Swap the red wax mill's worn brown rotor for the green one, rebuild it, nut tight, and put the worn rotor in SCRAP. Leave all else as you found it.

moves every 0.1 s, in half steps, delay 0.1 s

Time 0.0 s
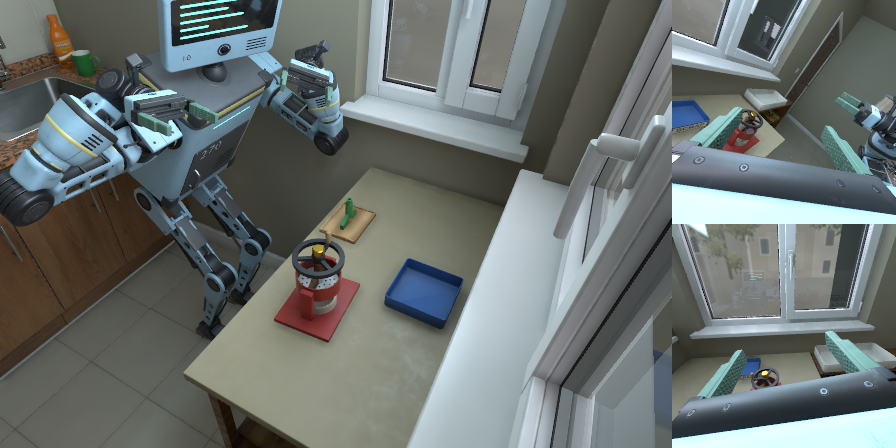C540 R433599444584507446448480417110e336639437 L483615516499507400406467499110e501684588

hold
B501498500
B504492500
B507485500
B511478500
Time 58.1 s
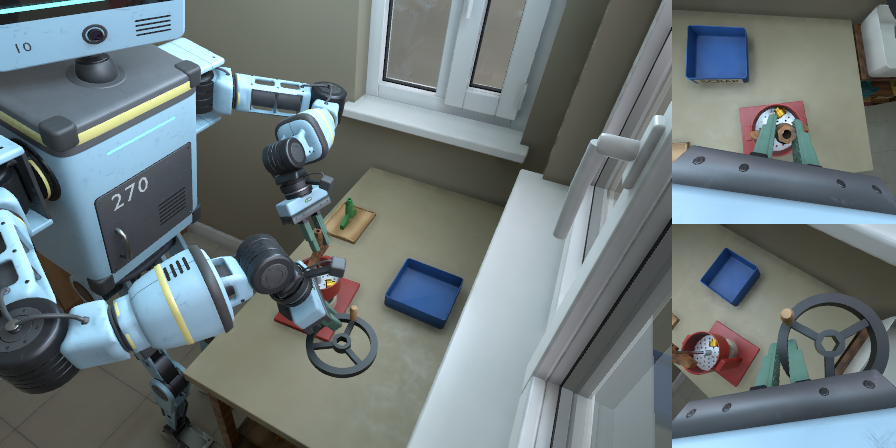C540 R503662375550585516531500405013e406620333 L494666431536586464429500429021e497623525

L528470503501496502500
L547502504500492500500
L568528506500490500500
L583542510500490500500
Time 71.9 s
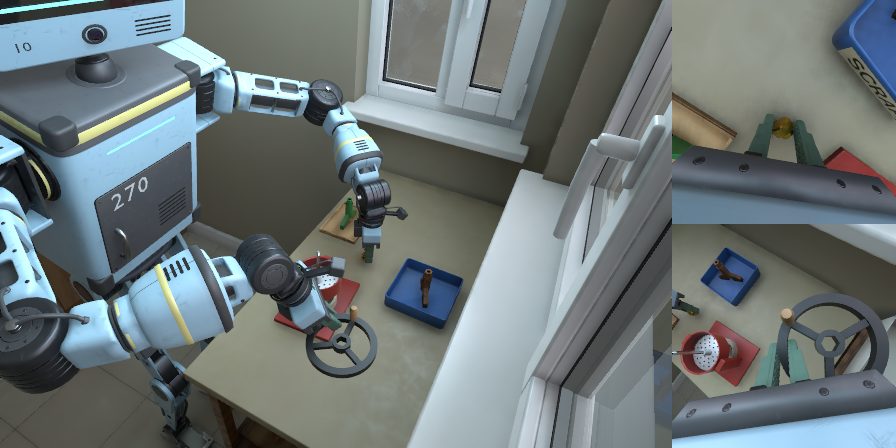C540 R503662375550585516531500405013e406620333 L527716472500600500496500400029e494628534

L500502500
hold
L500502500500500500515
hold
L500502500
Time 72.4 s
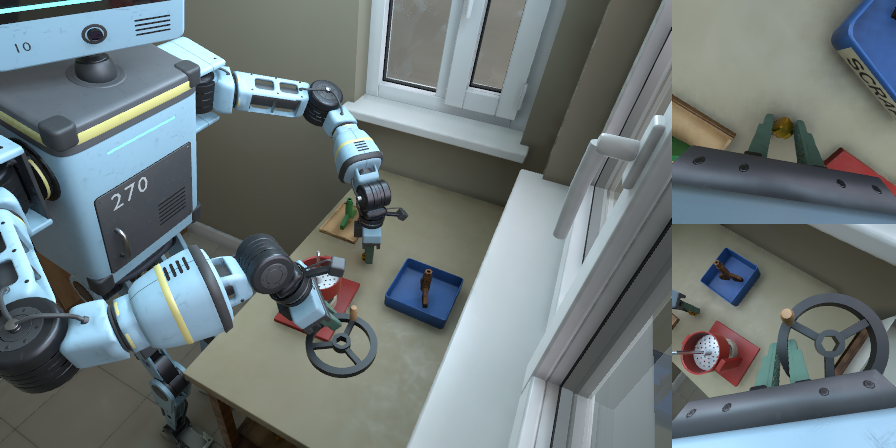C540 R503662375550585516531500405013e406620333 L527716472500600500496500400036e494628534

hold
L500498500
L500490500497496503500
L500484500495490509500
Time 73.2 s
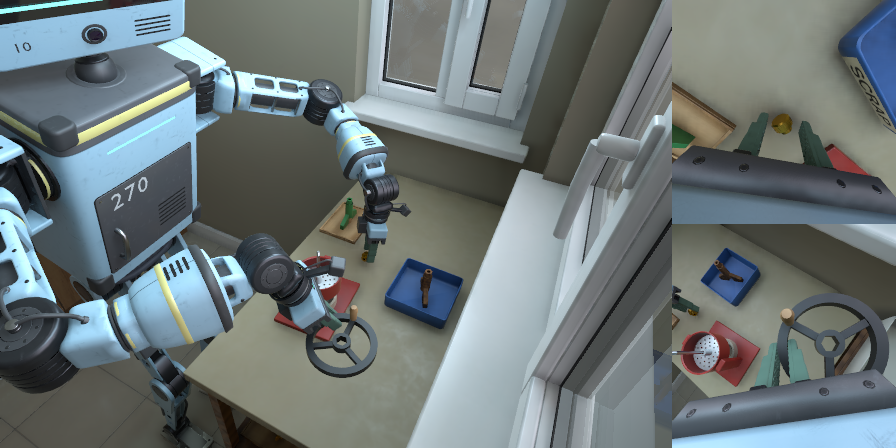C540 R503662375550585516531500405013e406620333 L527714472489599493510494401044e494628535

L502494504483460538500
L502496504483460538500
L502498504483460536500
L502500504485462535500
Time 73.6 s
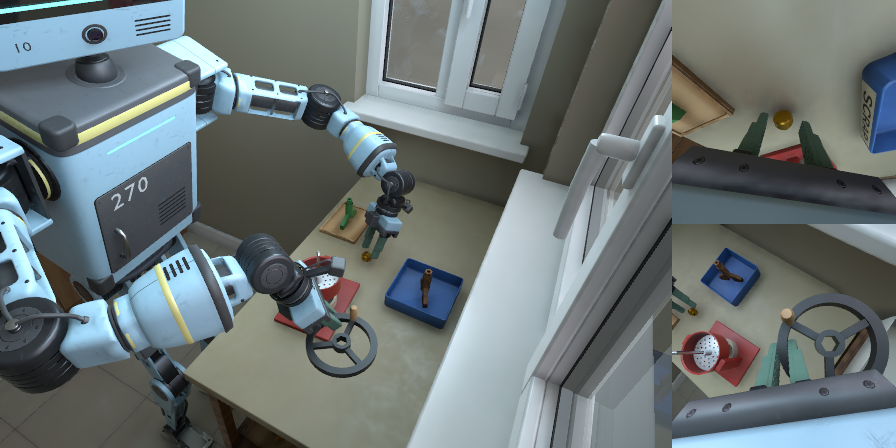C540 R503662375550585516531500405013e406620333 L527712473469592478537490408044e493632535

L502502504485464537500
L501502502487468536500
L501500502490476528500
L501500502493484520500
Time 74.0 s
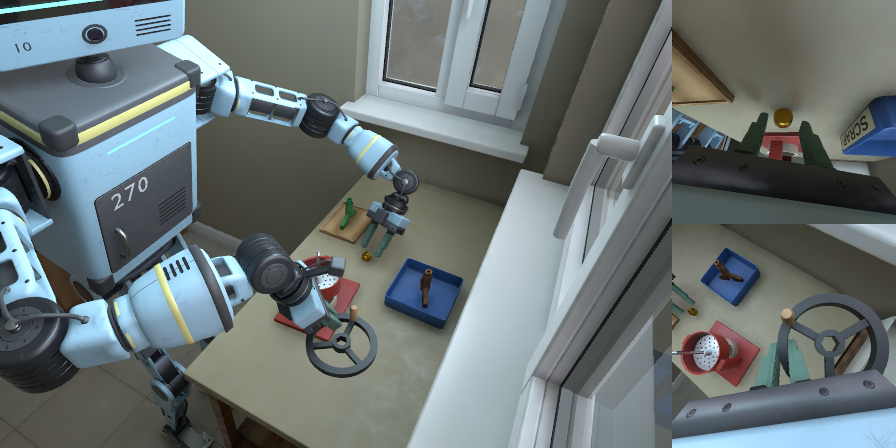C540 R503662375550585516531500405013e406620333 L527712474454577455566496425044e491638532

L501500502498490510500
hold
L500500500500500500500
hold
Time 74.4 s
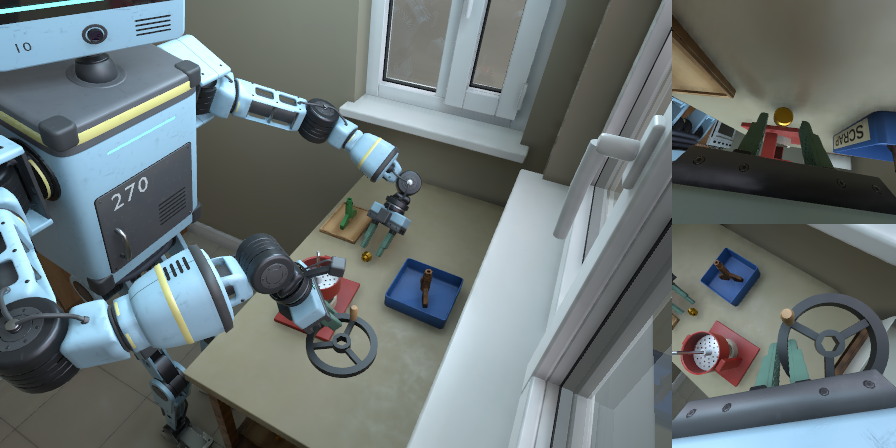C540 R503662375550585516531500405013e406620333 L527712474451571449572500430044e491640531

hold
L494510496
L487518490
L486520487
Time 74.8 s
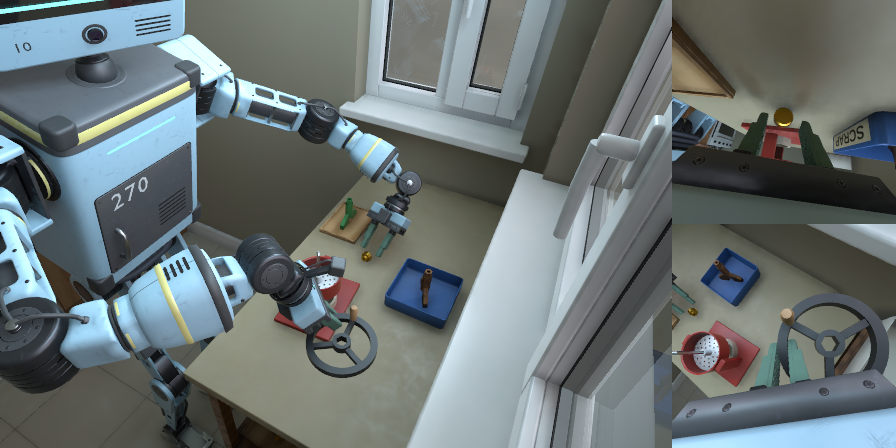C540 R503662375550585516531500405013e406620333 L527713474451571449572500430044e491640530

L489516489
L493510494
hold
hold
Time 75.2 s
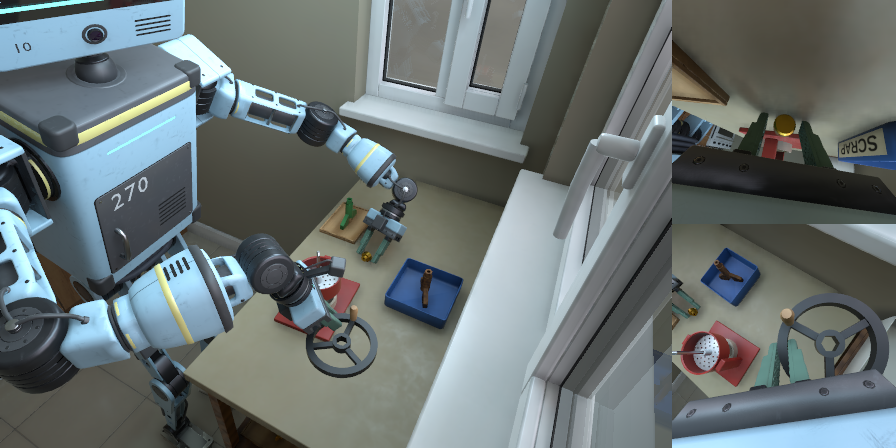C540 R503662375550585516531500405013e406620333 L525717472451571449572500430044e490642530

L500500500500500500460
L500500500500500500460
L500500500500500500466
hold
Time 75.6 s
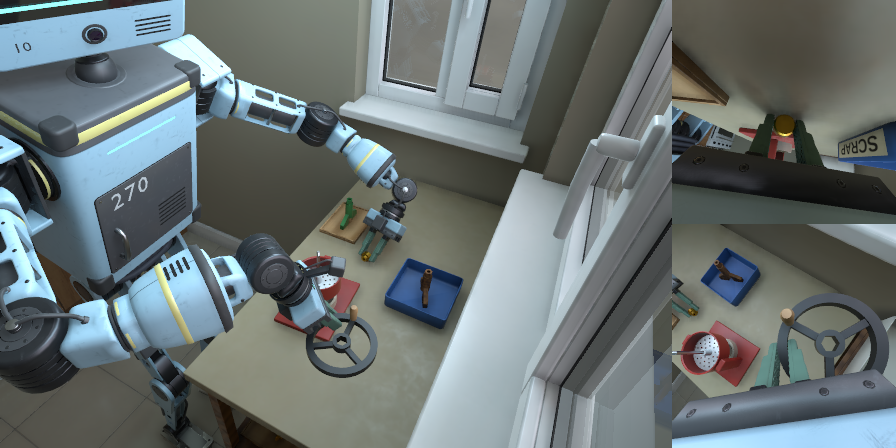C540 R503662375550585516531500405013e406620333 L525717471451571449572500430027e490642530

L500496500
L500480500
L502460499
L503448501495506493500
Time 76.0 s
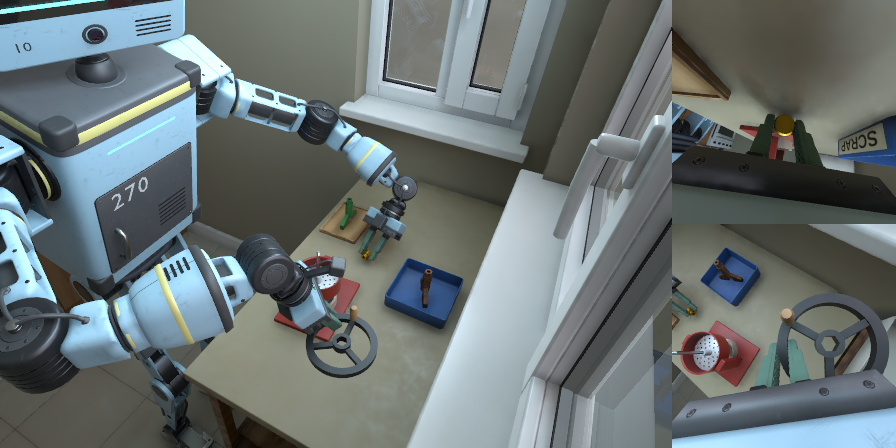C540 R503662375550585516531500405013e406620333 L525714471451571449572500430027e490641531

L500444500487514486500
L500452500478526475500
L500464500470538465500
L500474500466546456500
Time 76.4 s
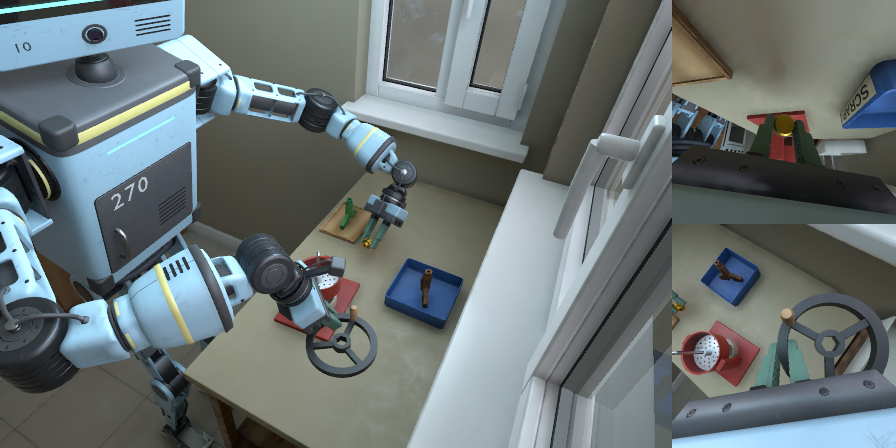C540 R503662375550585516531500405013e406620333 L525703471454572448560482422027e490635539

L500482500464548452500
L500488500464548452500
L500492500466548451500
L500494500467548449500
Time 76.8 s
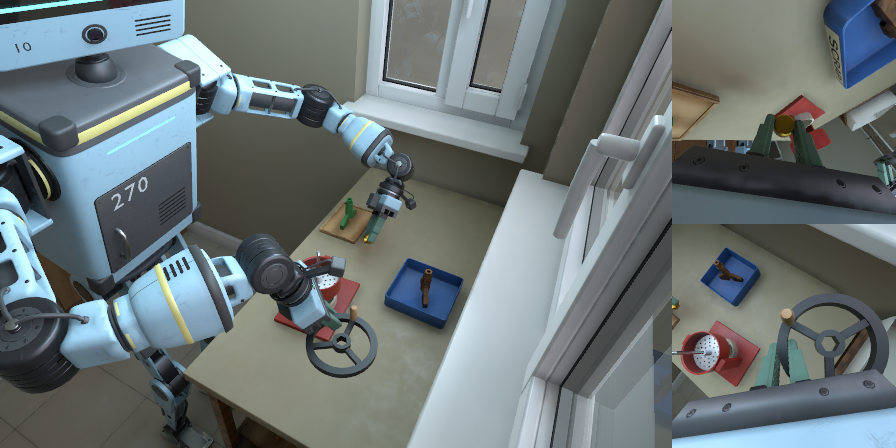C540 R503662375550585516531500405013e406620333 L525700471459572444517446418027e488635544

L502496499469548448500
L502498499469548448500e492498517
L502500499471550447500
L500500500473550446500
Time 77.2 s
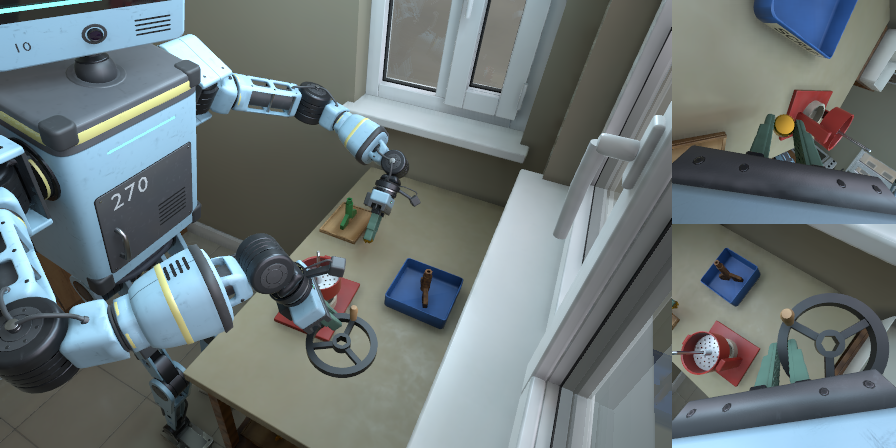C540 R503662375550585516531500405013e406620333 L525699471467572440466431436027e486635549

L500502500475548446500
L500502500475548446500
L500506500476550445500
L502510499476550445500
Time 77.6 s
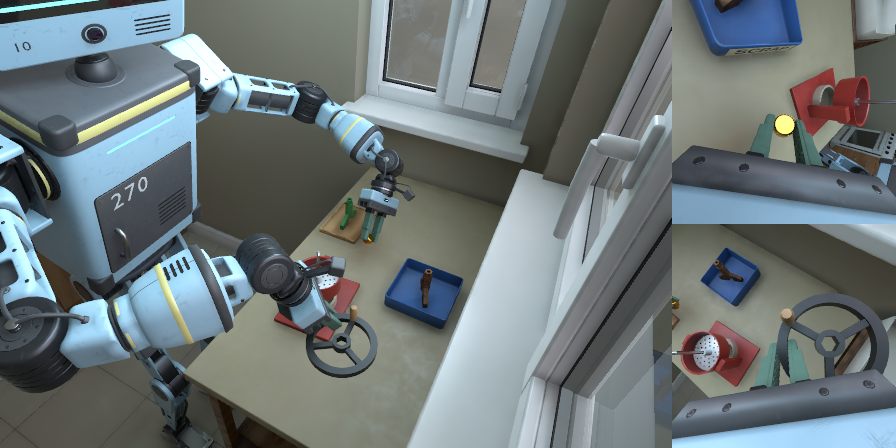C540 R503662375550585516531500405013e406620334 L525700471473572436422445470027e483636552

L502512499478548444500
L500518500480546443500
L501526502481544445500
L500540500486536458500
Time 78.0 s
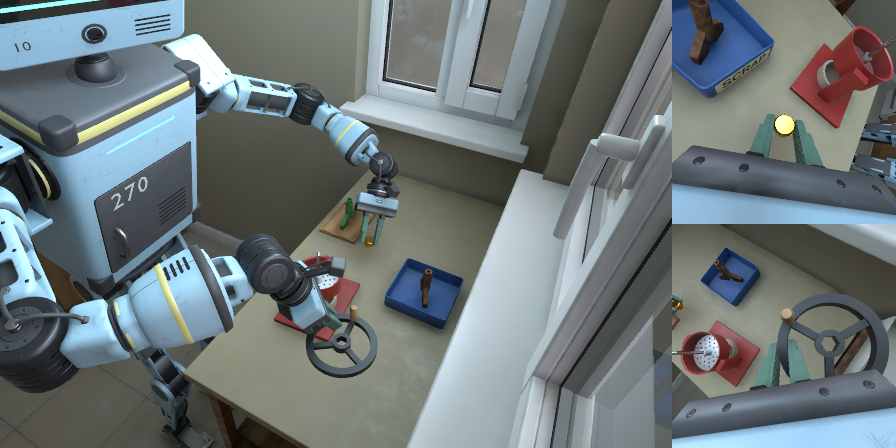C540 R503662375550585516531500405013e406620334 L525703471480571433402481508027e480638555

L500550500492524471500
L500550500496512485500
L500542500
L500530500
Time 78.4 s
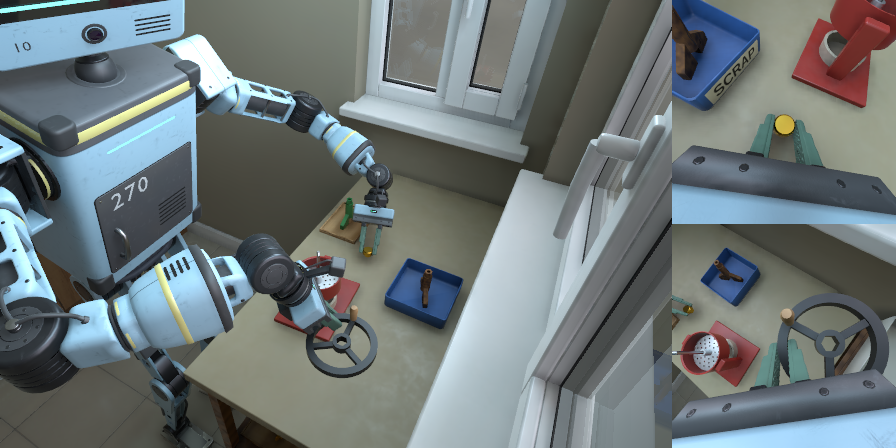C540 R503662375550585516531500405013e406620333 L525713471483570431403500524027e479644553

L500520500502500499500
L500510500
hold
hold
L500502500500500500519
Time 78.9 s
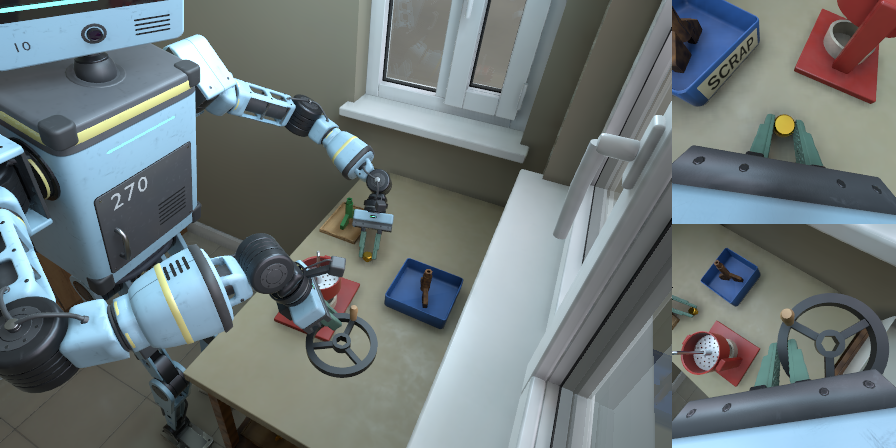C540 R503662375550585516531500405013e406620334 L525716471483571431403500524027e479646551

hold
hold
L500500500
L501488508
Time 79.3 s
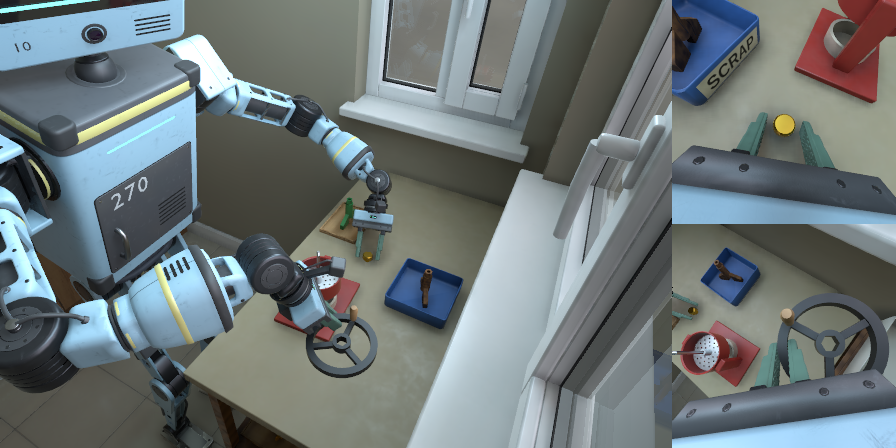C540 R503662375550585516531500405013e406620333 L525717471483571431403500524046e479646551

L506470524
L511454535
L509448537
L507450532501498502500
